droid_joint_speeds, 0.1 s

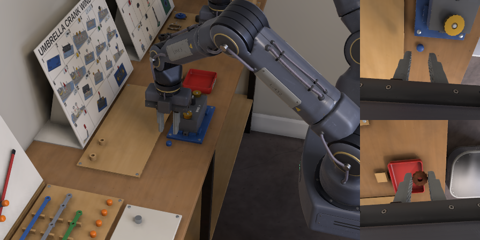R joints 18 32 5 89 -27 56 -91, 494 -353 110, 0 0 -100, -100 -3 0, 26. L joints -19 59 3 77 -26 55 -49, 533 12 52, -1 0 -100, -100 -4 1, 29. Torso joints 464. Base. Camera 147 1218 1010, 23 -77 -59, -96 -29 1

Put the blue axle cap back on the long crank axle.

[0.00, 0.00, 0.00, 0.00, 0.00, 0.00, 0.00, 0.85, -0.04, 0.00, -0.04, 0.04, -0.06, -0.02, -0.01, 0.74, 0.000, 0.000, 0.000, 0.00]
